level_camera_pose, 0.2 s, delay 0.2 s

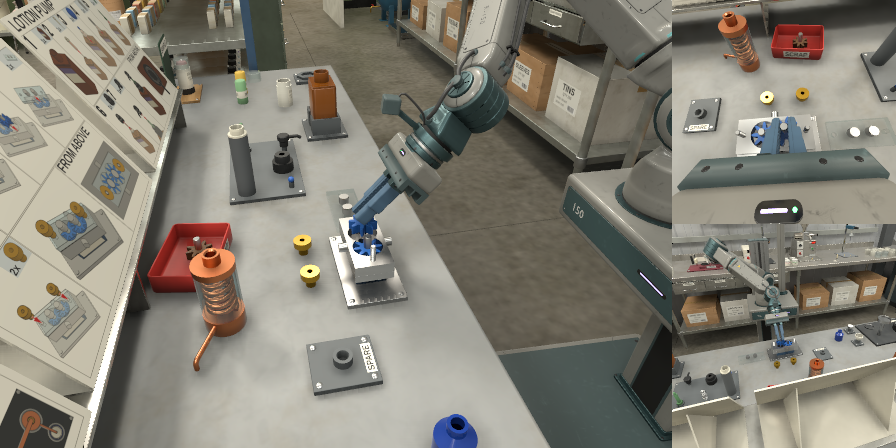R 26 400 600, -69 71 -13, -18 0 98, 10. Base. Camera 1296, -2 57 82, 100 4 0
R507600400431571487482500598010 B500500500

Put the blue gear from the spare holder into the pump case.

R506601400429570495494500600000
